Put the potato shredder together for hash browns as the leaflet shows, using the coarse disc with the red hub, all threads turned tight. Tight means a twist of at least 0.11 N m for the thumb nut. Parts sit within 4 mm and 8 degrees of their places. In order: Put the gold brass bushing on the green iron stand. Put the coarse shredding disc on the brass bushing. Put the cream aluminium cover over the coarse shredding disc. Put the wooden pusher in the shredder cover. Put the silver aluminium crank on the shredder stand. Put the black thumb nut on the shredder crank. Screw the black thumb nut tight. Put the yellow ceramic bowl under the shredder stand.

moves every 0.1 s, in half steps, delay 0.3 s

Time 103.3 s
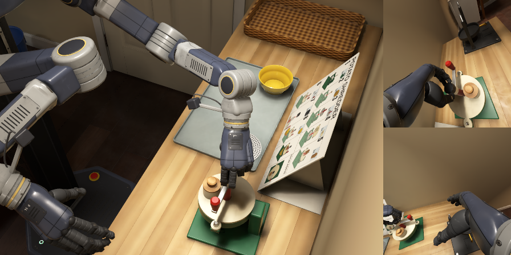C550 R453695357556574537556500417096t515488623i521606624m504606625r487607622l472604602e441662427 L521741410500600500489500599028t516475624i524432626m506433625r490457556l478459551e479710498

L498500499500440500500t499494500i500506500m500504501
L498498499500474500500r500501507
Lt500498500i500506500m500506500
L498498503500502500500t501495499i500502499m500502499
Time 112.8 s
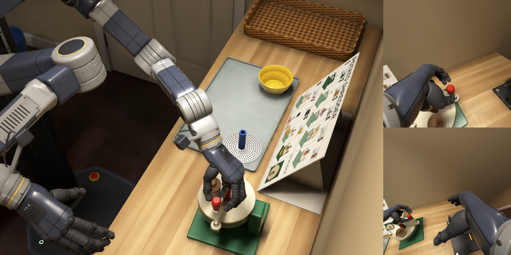C550 R453695357556574537556500417096t515488623i521606624m504606625r487607622l472604602e441662427 L515741391482591464411501546035t515478624i524428625m506428625r490460566l479461560e471719493

L520478575492488502500e505524551
L520482575490488501500
L515490558493490500500
L508494536497492501500
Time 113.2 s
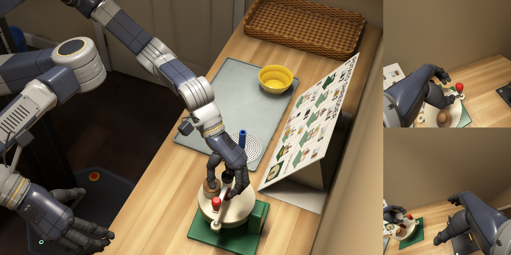C550 R453695357556574537556500417096t515488623i521606624m504606625r487607622l472604602e441662427 L518736402484590459409502541035t515478624i524428625m506428625r490460566l479461560e472723502

L502496516
hold
hold
hold
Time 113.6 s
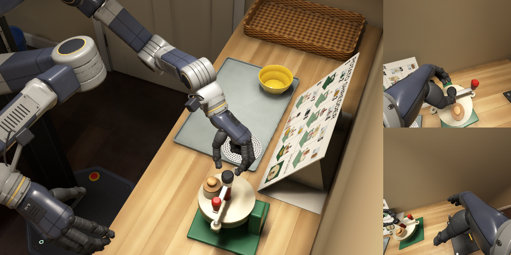C550 R453695357556574537556500417096t515488623i521606624m504606625r487607622l472604602e441662427 L522734412487588454406504534035t515478624i524428625m506428625r490460566l479461560e471727507

hold
Li500499500
Lt500507501i500490500m500496500r500500501
Lt498525500i500474498m500485500r500501512l500501504
Lt499540494i499457490m499460493r497477541l499494529
Lt500548483i497454483m498453487r496434545l494461545
